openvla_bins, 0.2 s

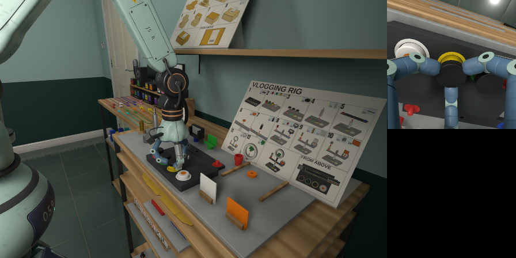R -61 109 637, -1 94 34, -39 -32 86, 30, tips 0 -23 131, 20 11 131, -19 11 130. Base. Camera 1195, 1 -94 -35

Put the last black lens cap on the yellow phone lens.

128 133 130 127 128 129 23 128 128 128 128 128 127 128 128 127 128 128 128
